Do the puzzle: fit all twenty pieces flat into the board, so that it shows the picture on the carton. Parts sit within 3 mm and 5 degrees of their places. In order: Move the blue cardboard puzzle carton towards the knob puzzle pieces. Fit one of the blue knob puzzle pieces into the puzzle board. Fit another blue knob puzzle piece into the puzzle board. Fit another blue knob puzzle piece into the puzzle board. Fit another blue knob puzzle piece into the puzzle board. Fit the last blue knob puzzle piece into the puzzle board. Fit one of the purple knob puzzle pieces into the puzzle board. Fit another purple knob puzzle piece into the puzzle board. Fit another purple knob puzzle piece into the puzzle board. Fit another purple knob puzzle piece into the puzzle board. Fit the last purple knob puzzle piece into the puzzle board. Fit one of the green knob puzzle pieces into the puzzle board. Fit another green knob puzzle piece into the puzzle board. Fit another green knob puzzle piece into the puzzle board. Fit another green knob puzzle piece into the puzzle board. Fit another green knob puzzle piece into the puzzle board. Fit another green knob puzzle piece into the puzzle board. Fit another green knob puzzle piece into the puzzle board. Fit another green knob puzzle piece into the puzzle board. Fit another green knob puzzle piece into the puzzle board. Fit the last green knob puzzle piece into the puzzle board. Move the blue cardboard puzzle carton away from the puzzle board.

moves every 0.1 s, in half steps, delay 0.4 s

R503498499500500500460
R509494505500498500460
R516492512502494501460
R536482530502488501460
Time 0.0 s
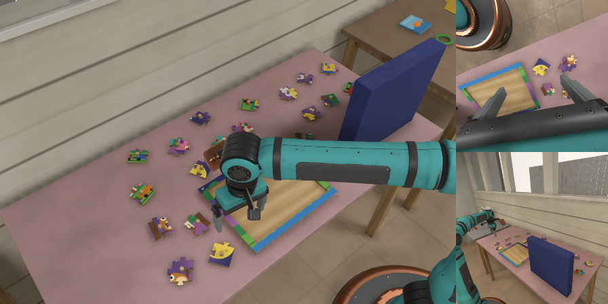C550 R510723385500600500414500449110

R556474550502480504467
R578464572502470504500
R595456589504464505500
R604452598505460504500
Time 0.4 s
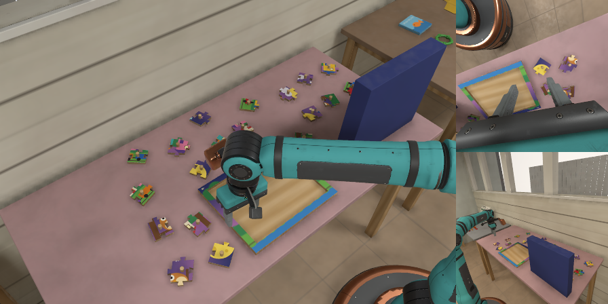C550 R511723386500600500415500448049

R607450603505458504500
R610450602506458503500
R609452603506458503500
R610452603507458505500
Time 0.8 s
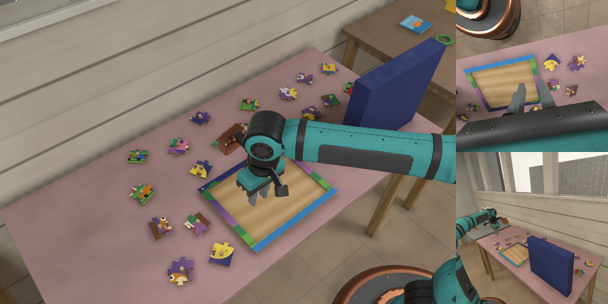C550 R523717398498600501424499434027

R609452602505458506500
R609452603505458507500
R608452603505458504500
R608450602505458504500
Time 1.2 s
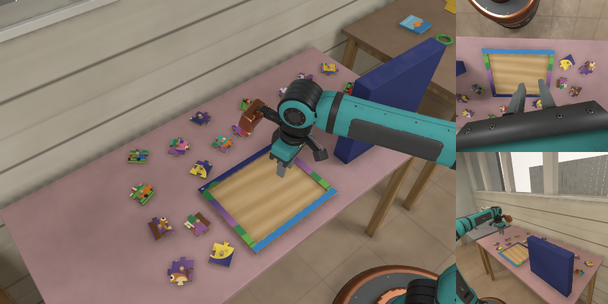C550 R541709415495600503442499418027

R607450601503458503540
R607448600504458505540
R607450600503458503540
R606452601503458503540
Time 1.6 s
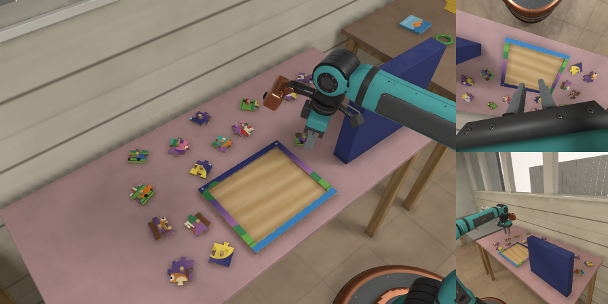C550 R558702432490600503464499407027

R607454600501458504540
R608460601501458504540
R612466602500458504538
R611472603500460504500
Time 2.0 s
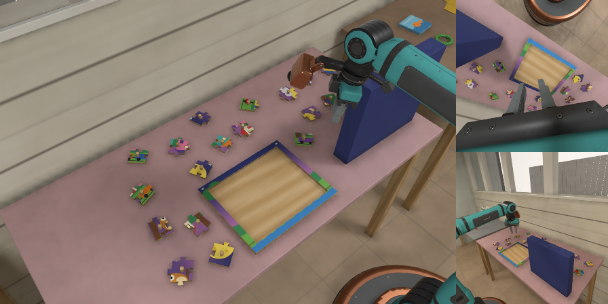C550 R576694448487599501487500401027

R610480599500460504500
R608490600500462504500
R608496598500462502500
R606502597500464502500
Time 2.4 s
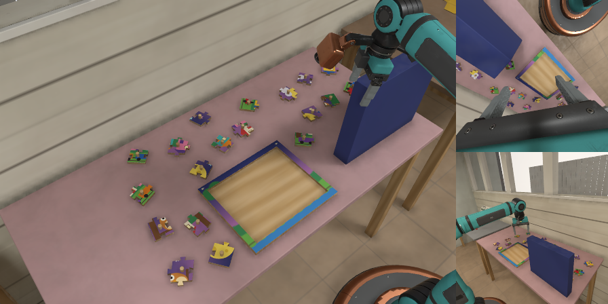C550 R593688465484599498511500401092

R603508594500466500500
R596510586500468500500
R588512579500470500500
R578512571500474500500
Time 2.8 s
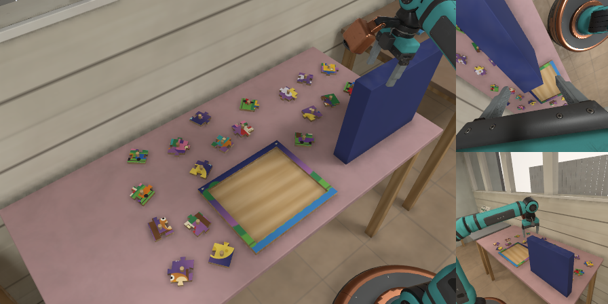C550 R611686481482598494533500406092

R571510564500476500500
R559508555500480500500
R546506540500484500500
R529504525
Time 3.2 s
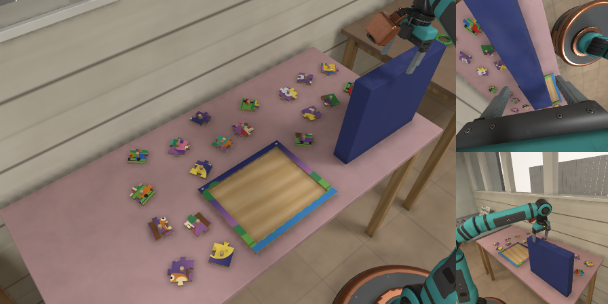C550 R626688495482598490550500413092

hold
hold
hold
hold
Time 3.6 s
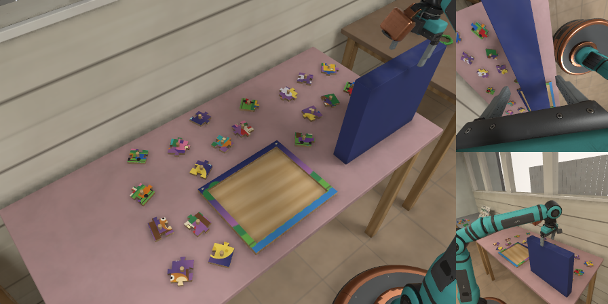C550 R636689504482598488559501419092

hold
R499496497
R499494494
hold
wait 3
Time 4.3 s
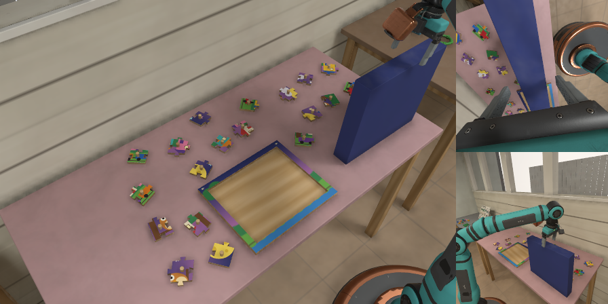C550 R637690506483598488560500420092

R498504496500498500500
R493510496
R492524494
R488536492
R490548490
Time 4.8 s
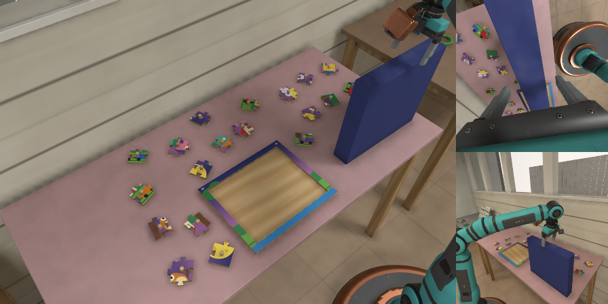C550 R637689505483598488560500420092

R488554489
R490554490
R490550490
R493540493
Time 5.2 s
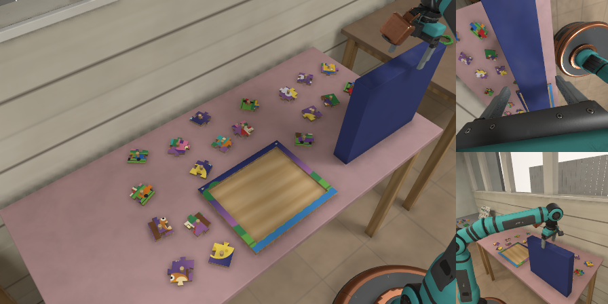C550 R636694505483598487560500420092

R495528494
hold
hold
hold
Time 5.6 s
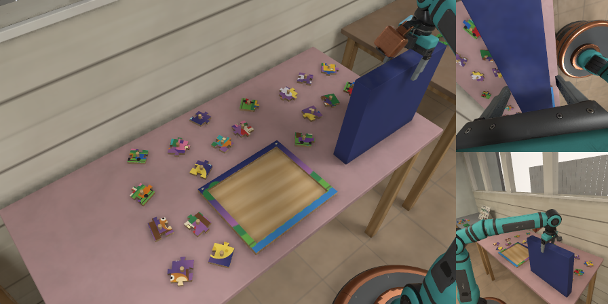C550 R634703504483598488560500420092

R499498497500500500460
R499498497500500500460
R499498497500500500460
R499498497500500500460
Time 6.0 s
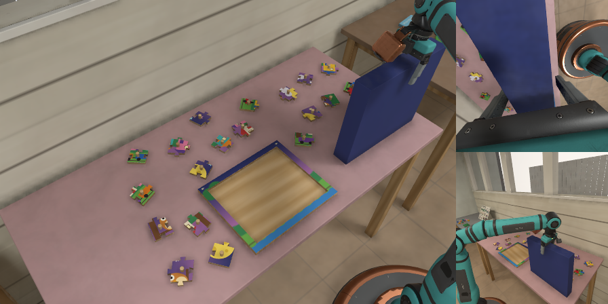C550 R633706503483598488560500420092

R499498497500500500490
R499498497500500500490
R499498497500500500490
hold
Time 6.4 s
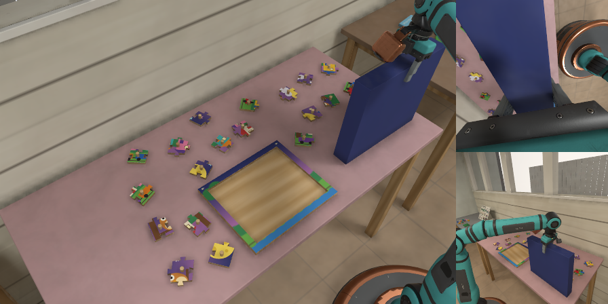C550 R633706503483598487560500420059

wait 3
R498492496
R498484496
R495468494
R491452492500502500500
R480440484501504498500
R466434475501508498500
R446440461500512500500
R430448449500516500500
R416464442500518500500
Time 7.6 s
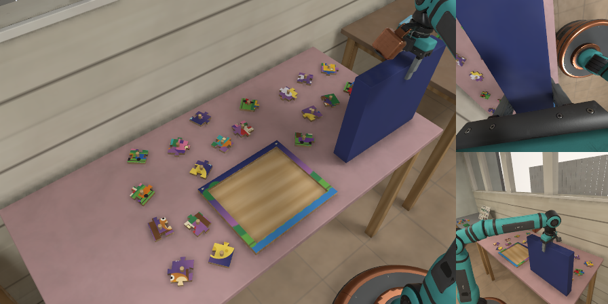C550 R633702503483598487560500420059

R408474436500518500500
R402482433502518501500
R400488432501520503500
R401490433501520503500
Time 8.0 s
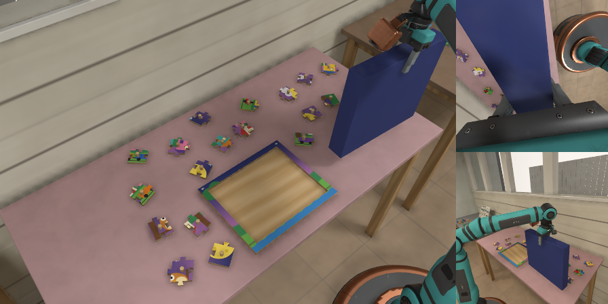C550 R626693498483598488555499417059

R402492431499520502500
R402494433500520500500
R402494432500520500500
R403496434500520500500
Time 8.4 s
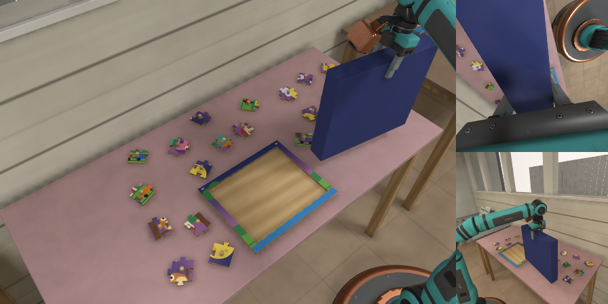C550 R610690488482598490546500411059

R402496433499520502500
R403496432501520502500
R402496431501520502500
R402496433500520500500
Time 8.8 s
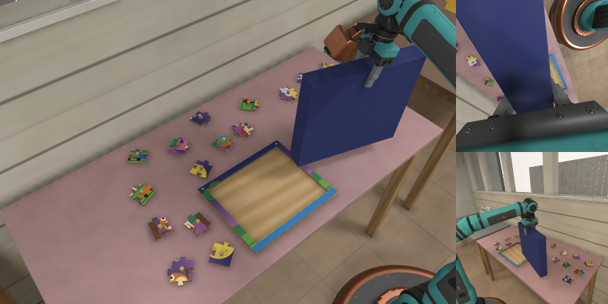C550 R594689477481598492535499406059

R403496434500520500500
R402496433500520502500
R402496432500520502500
R403496432500520502500
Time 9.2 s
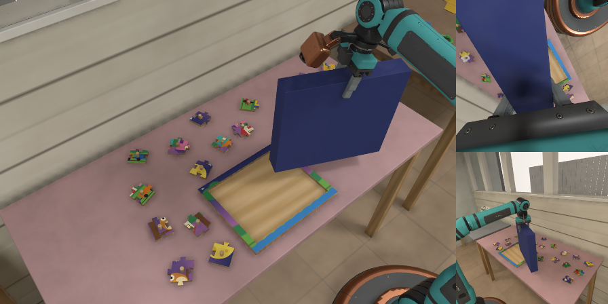C550 R578689466480598495523500403059

R403498433500520500500
R403498434500520502500
R403498433500520502500
R403496433500520502500
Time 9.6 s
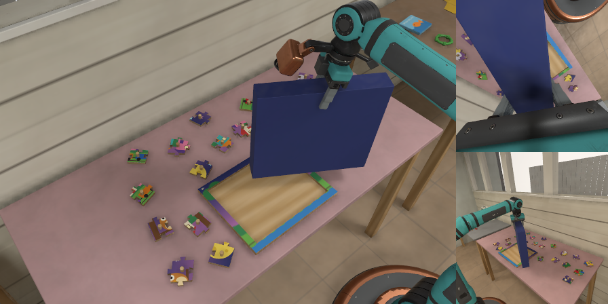C550 R562689456480598497512500401059

R403496434500520500500
R403496433500520500500
R403498434500520500500
R404498432500520502500
